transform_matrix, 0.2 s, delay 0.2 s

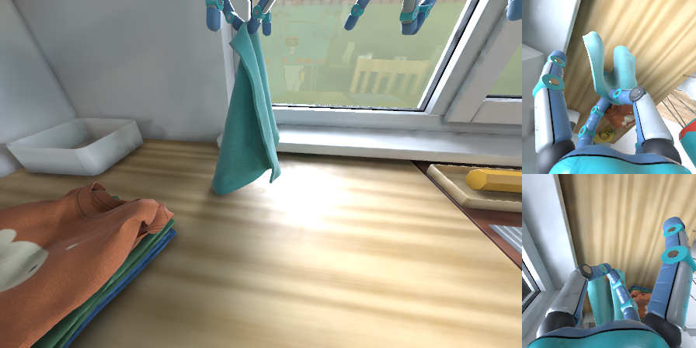R 465 -189 288, 0 -1 -100, -61 80 0, 0, tips 0 -5 122, 86 0 115, 0 5 122, -86 0 116. L 495 21 288, -1 1 -100, -40 -92 0, 1, tips 0 8 121, 75 0 122, 0 -6 119, -75 0 122. Base. Head 0 35. Camera 165 0 268, 82 0 -58, 0 -100 0
right matrix: -0.796 -0.606 -0.004 0.465 -0.606 0.796 -0.007 -0.189 0.008 -0.003 -1.000 0.288; gripper: 0.000; thumb: 0.000 -0.005 0.122; index: 0.086 0.000 0.115; middle: 0.000 0.005 0.122; ring: -0.086 0.000 0.116
left matrix: 0.916 -0.401 -0.006 0.495 -0.401 -0.916 0.005 0.021 -0.007 -0.003 -1.000 0.288; gripper: 0.001; thumb: 0.000 0.008 0.121; index: 0.075 0.000 0.122; middle: 0.000 -0.006 0.119; ring: -0.075 0.000 0.122
base: 0.000 0.000 0.000
head: 0.002 0.612

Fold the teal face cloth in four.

right thumb: 0.000 -0.003 0.121; middle: 0.000 0.002 0.120
left matrix: 0.916 -0.401 -0.005 0.495 -0.401 -0.916 0.005 0.021 -0.007 -0.003 -1.000 0.288; gripper: 0.000; thumb: 0.000 -0.003 0.113; index: 0.076 0.000 0.122; middle: 0.000 0.009 0.109; ring: -0.076 0.000 0.122
head: 0.002 0.614
